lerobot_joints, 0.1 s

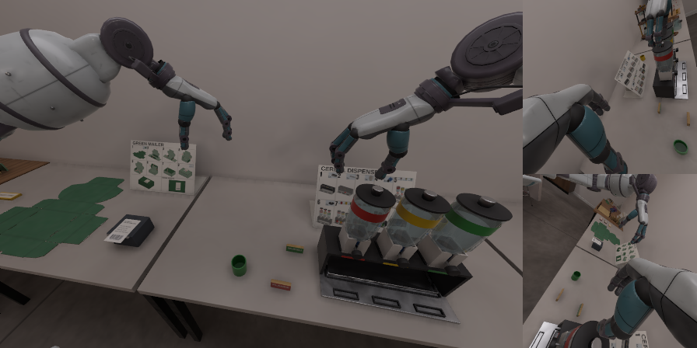R joints 149 44 -115 109 -45 51 138, 617 -45 461, 8 0 -100, -2 100 0, 67, tips 21 15 153, 30 102 154, 6 102 154. L joints 119 82 -70 118 99 -76 6, 581 374 484, 0 1 -100, -84 54 0, 110, tips 21 7 153, 30 -123 155, 6 -123 155. Torso joints 482. Base. Camera 196 35 685, 76 33 -56, 39 -92 0
{"right_j1.pos": 149.5, "right_j2.pos": 43.7, "right_j3.pos": -114.9, "right_j4.pos": 109.3, "right_j5.pos": -44.9, "right_j6.pos": 51.3, "right_j7.pos": 137.9, "right_grip.pos": 56, "right_thumb_x.pos": 21.3, "right_thumb_y.pos": 14.6, "right_thumb_z.pos": 153.0, "right_index_x.pos": 29.5, "right_index_y.pos": 101.6, "right_index_z.pos": 154.3, "right_middle_x.pos": 6.0, "right_middle_y.pos": 101.5, "right_middle_z.pos": 154.2, "left_j1.pos": 118.6, "left_j2.pos": 81.9, "left_j3.pos": -69.9, "left_j4.pos": 118.2, "left_j5.pos": 99.2, "left_j6.pos": -75.7, "left_j7.pos": 6.2, "left_grip.pos": 92, "left_thumb_x.pos": 21.3, "left_thumb_y.pos": 7.2, "left_thumb_z.pos": 153.3, "left_index_x.pos": 29.9, "left_index_y.pos": -122.7, "left_index_z.pos": 154.7, "left_middle_x.pos": 5.5, "left_middle_y.pos": -122.9, "left_middle_z.pos": 154.5, "t1.pos": 482.4, "forward.pos": 0.0, "left.pos": 0.0, "turn_left.pos": 0.0}

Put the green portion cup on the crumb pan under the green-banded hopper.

{"right_j1.pos": 149.6, "right_j2.pos": 40.7, "right_j3.pos": -115.0, "right_j4.pos": 114.5, "right_j5.pos": -49.8, "right_j6.pos": 43.8, "right_j7.pos": 139.3, "right_grip.pos": 63, "right_thumb_x.pos": 21.4, "right_thumb_y.pos": 10.9, "right_thumb_z.pos": 152.9, "right_index_x.pos": 29.8, "right_index_y.pos": 104.6, "right_index_z.pos": 154.3, "right_middle_x.pos": 6.0, "right_middle_y.pos": 104.5, "right_middle_z.pos": 154.2, "left_j1.pos": 117.6, "left_j2.pos": 84.0, "left_j3.pos": -69.2, "left_j4.pos": 115.6, "left_j5.pos": 100.7, "left_j6.pos": -76.2, "left_j7.pos": 1.4, "left_grip.pos": 92, "left_thumb_x.pos": 21.3, "left_thumb_y.pos": 7.9, "left_thumb_z.pos": 153.3, "left_index_x.pos": 29.8, "left_index_y.pos": -122.2, "left_index_z.pos": 154.6, "left_middle_x.pos": 5.6, "left_middle_y.pos": -122.3, "left_middle_z.pos": 154.5, "t1.pos": 483.0, "forward.pos": 0.1, "left.pos": 0.1, "turn_left.pos": 0.0}
